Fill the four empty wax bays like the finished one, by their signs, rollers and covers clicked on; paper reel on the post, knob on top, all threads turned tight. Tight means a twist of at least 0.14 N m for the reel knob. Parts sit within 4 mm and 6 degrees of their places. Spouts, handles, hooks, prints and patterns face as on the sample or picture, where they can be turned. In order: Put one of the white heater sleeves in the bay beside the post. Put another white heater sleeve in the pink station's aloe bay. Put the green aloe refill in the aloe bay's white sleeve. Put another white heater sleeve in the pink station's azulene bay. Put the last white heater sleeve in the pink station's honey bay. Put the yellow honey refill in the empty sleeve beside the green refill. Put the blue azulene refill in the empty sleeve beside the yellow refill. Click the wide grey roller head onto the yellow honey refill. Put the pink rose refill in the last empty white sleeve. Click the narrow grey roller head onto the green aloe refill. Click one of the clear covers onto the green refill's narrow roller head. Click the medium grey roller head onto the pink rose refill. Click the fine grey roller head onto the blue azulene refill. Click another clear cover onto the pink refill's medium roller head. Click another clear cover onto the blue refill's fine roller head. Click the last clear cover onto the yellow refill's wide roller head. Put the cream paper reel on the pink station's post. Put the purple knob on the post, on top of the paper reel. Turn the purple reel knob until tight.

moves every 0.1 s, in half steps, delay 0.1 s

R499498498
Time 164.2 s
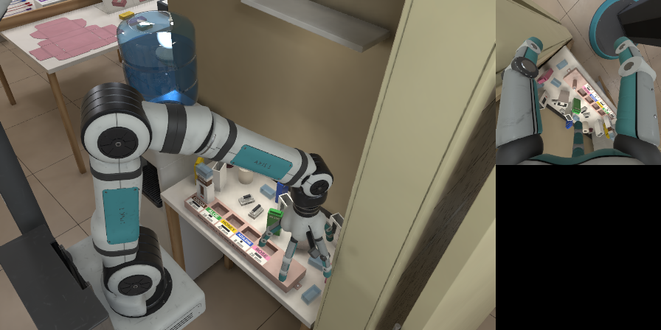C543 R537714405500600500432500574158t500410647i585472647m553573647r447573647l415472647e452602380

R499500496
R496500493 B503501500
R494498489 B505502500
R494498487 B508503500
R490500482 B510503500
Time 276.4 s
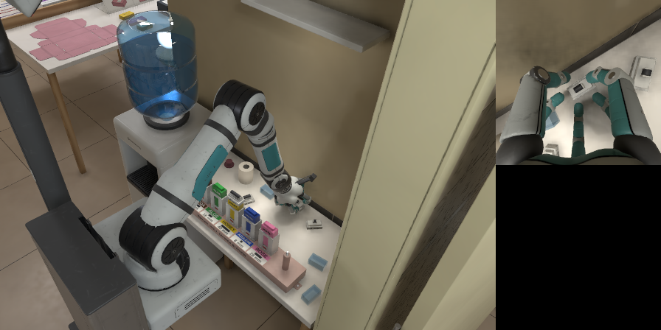C543 R552787513539584538445554436052t500466647i532489647m520528647r480528647l468490647e499643452

R500516497t500505500i495502500m497495500r503495500l505501500
R500510497t500505500i495502500m496495500
Rt500505500i495502500m496495500r503495500l505502500
Rt500505500i495502500m496495500r503495500l505502500
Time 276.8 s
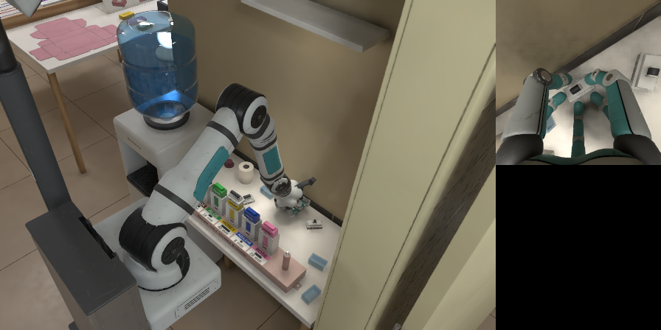C543 R552791513539584537445554436043t500471647i528491647m517523647r483524647l472490647e500646454

Rt500505500i495502500m496495500r503495500l505502500
Rt500505500i494502500m496494500r504495500l505502500
Rt500505500i494502500m496494499r504495500l505502500
Rt500505500i497501500m496494499r504495500l503501500
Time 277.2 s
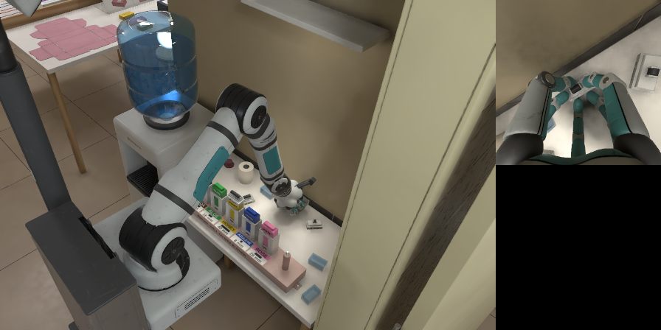C543 R552791513539584537445554436030t500477647i523493647m513518648r486519647l476492647e500646454

Rt500505500i499500499m500499499r500499499l501500499
Rt500505500m500500499
Rt500503498i492503497m497495497r504494497l507503497
Rt500505496i488504495m493490495r507490495l511504495
Rt500506496l511504495
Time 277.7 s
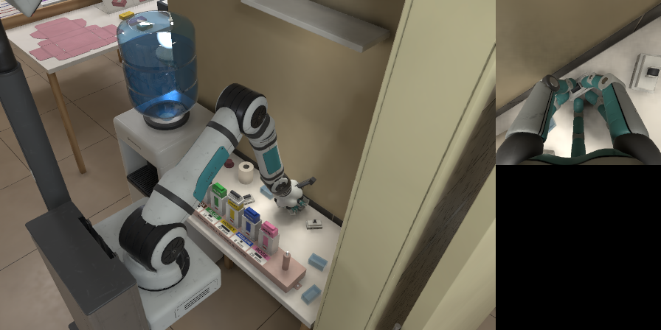C543 R552791513539584537445554436025t500480647i521493647m511517647r488518647l477492647e500646454

Rt500505497i492503496m496493496
Rt500505497i491503495m498496497r505490495l511505495
Rt500506497i490503495m497495497r506489494l512505494
Rt500507497i489503494m497495497r506488494l513505494
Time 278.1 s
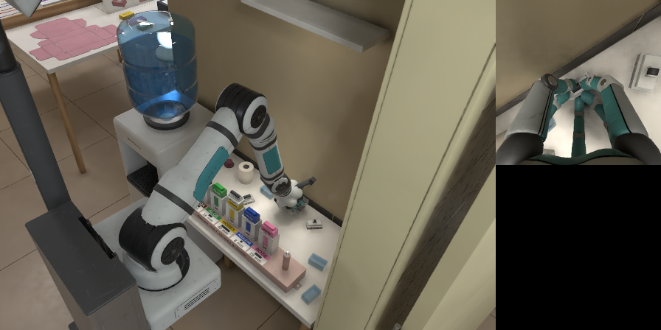C543 R552790513539584538445554436017t500481646i519494646m506510643r490517647l478492647e500646454

Rt500507497i488503494r506488493l513505494
Rt500503499i494500498m500501501r502496498l505501498
R495498491500504500500t500504498i492500497m500501500r503494497l506502497
R492496484500510500500t500505497i491500496m499499499r504493496l507502496
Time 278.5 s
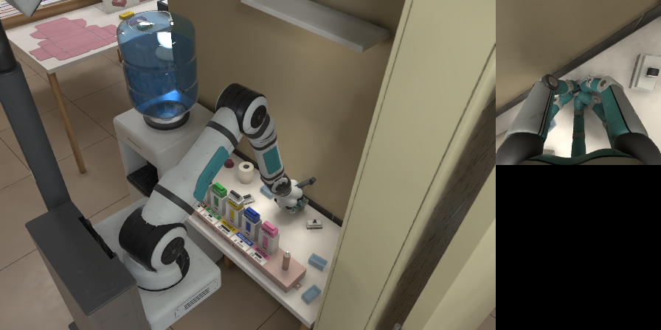C543 R552790513539584537445554436010t500483645i517497645m505506641r493512645l483494645e500646454

R488496473500516500500i490500495l508502496
R484496464500522500500
R480498460500526500500
R480500460500528500500l509500496
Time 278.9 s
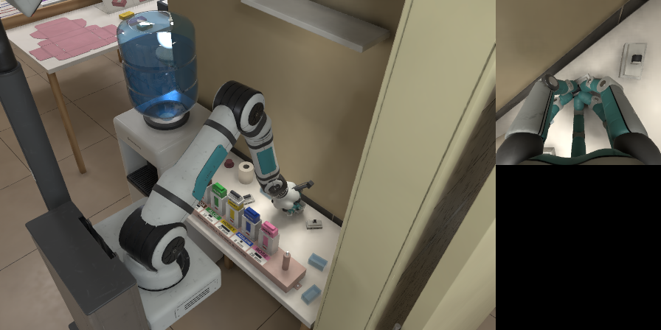C543 R549790508543584533438554443008t500484644i516497645m505505641r493510644l483495645e498644454

R483500460500526500500t500503499i492499496m499500500r502497498l507499497
R484502464500522500500t500504499i491499496m498500500l508499497
R488504476500516500500t500504498i490500495m498499499r503496497l509500496
R494504487
